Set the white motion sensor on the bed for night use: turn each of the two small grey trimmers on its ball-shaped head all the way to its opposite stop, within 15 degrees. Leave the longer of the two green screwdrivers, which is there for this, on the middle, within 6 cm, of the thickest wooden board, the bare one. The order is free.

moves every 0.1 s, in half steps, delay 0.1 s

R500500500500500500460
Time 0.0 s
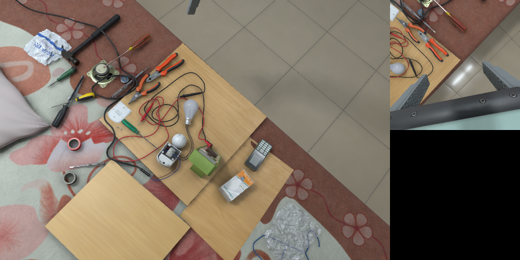C570 R517688428487599497480500598110e574604405

R505496483499496498460
R518492455496490498460
R525492426487476497500
R528496413479456494460
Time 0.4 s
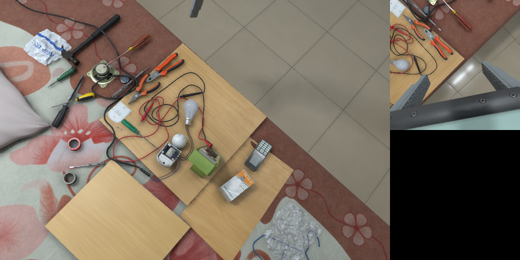C570 R519687421488599494475503597103e576604402

R523500417473442496460
R518502424470438498460
R518504434469438499461
R513500443470438501500
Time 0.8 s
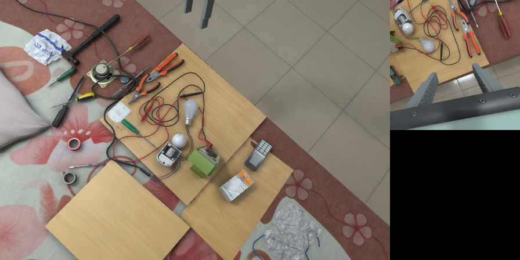C570 R524687405497596473439520577068e576604402

R515496449470438504500
R519494447469436507500
R521492450471436508500
R522488451471438508500
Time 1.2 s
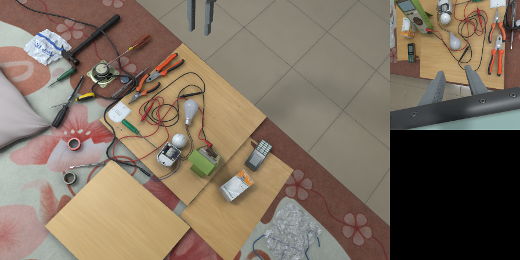C570 R526687395508590457414528543041e570603410

R527482450472438507500
R533480448471438505500
R534474447470438504500
R540470447470438504500
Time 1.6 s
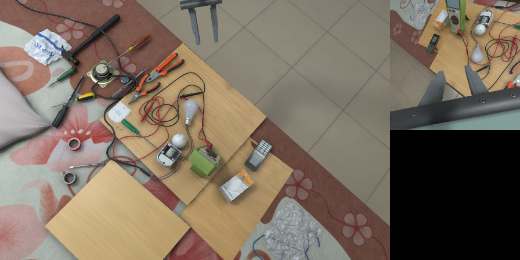C570 R533683383528580447404527490041e562601415

R544464444468438502500
R552462437468438498500e430458492
R547460444469446497500e435462480
R542462443472458497500e443466471
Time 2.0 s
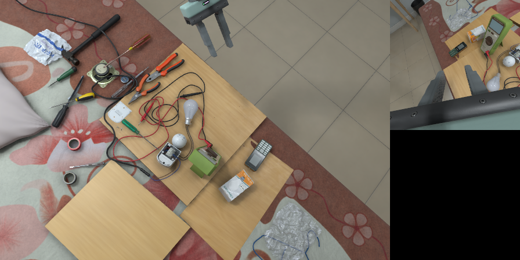C570 R542676371551568448419518444041e550594415

R539466453476464496500e451470462
R538464449478466495500e466478445
R545462438477468493500e477488434
R545462435477472493500e483486431
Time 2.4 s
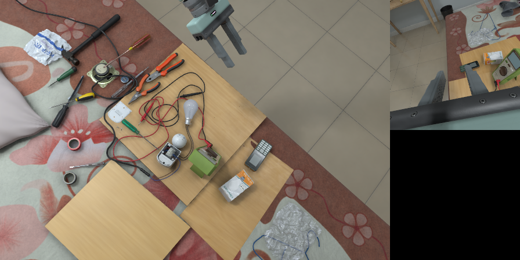C570 R551669360566558452437508423041e540588407

R537472447483480495500e473468437
R526480459492490496500e473462450
R516482466496496498500e480468465
R516490475497496500500
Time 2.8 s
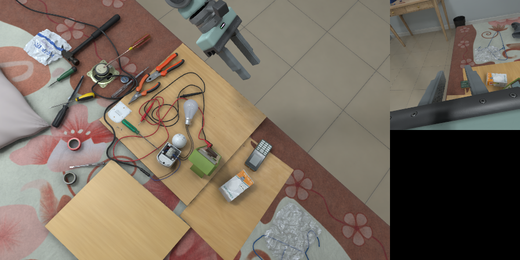C570 R557663350573551454446501416041e535583394

R510494487
hold
hold
hold
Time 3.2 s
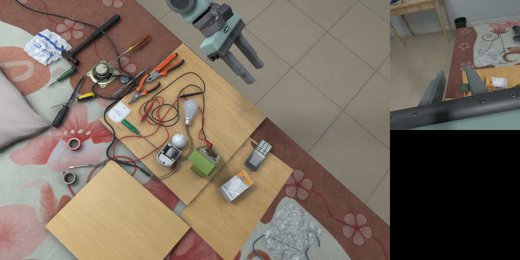C570 R559662346574550455448500415041e533579391

hold
B503498499
B511494497
B521488495
B530483492
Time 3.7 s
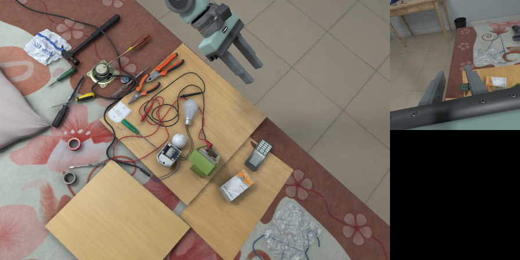C570 R557662346574550455447500415041e531580391

B538478490
B545474488
B551471487
B555469486
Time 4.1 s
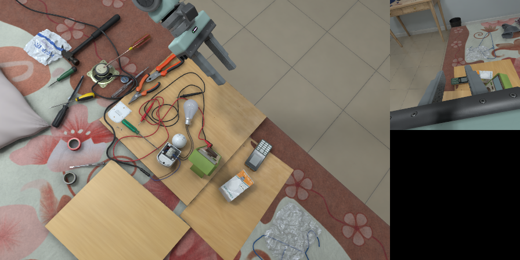C570 R537662344572550452445500416041e513580390

B556468485
B556468485
B555469486
B552470486
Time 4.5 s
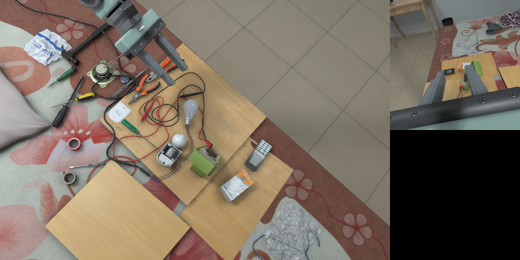C570 R510662342570550450442500419041e484580388

B548473487
B541476489
B533481492
B525486494
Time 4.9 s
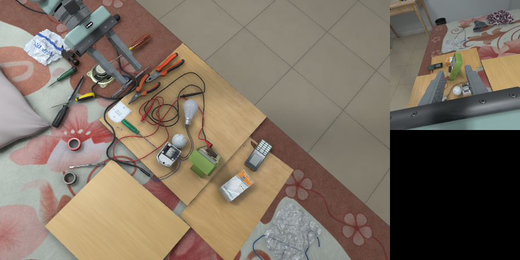C570 R482662341568550447439500421041e459580388

B516492496
B506497498
hold
hold
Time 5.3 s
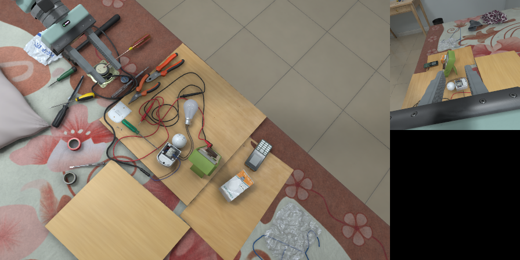C570 R470662340567550446437500422041e451580388

hold
hold
hold
R500502500
R500508500e500508500
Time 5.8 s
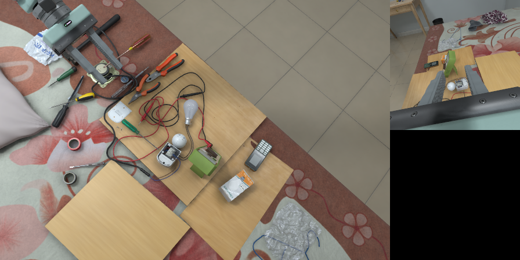C570 R471662340567550446437500422041e451580388

R500516500e499516499
R500524500e497522500
R500532500e497530500
R499542501e501542501
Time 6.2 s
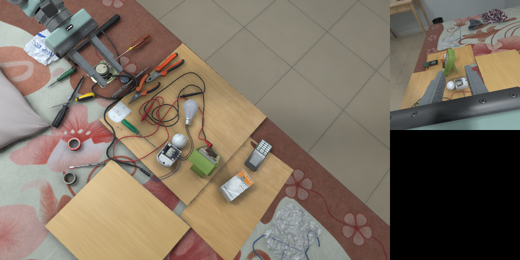C570 R471666340567550446437500422041e451583388

R500548500e506554500
R500554500e518568501
R499550499e513558501
R500546500e500544500
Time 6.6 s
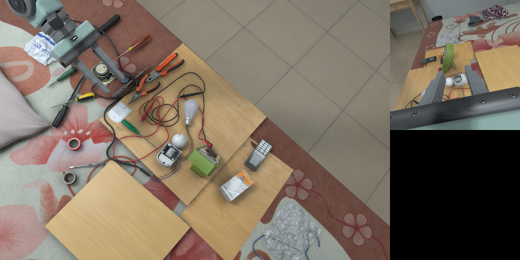C570 R471676340568550446437500422041e453594388

R499544501e497540500
R500544500e503546500
R503542500e501542501
R500540500e497536500
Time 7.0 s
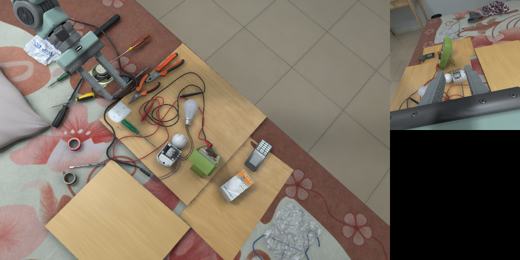C570 R471686340568550446437500422041e454605388

R497538500e494534500
R500542500e500542500
R500542500e500542500
R500542500e497540500
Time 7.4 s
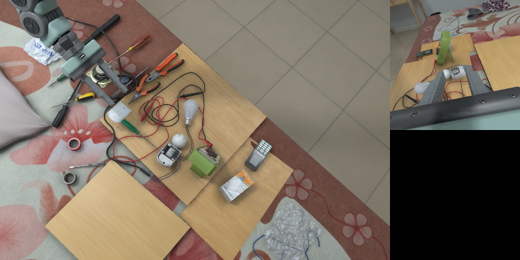C570 R470693340567550446437500422041e453613388

R499542499e497542500
R500542500e497540500
R501544501e503544500
R500542500e500542500
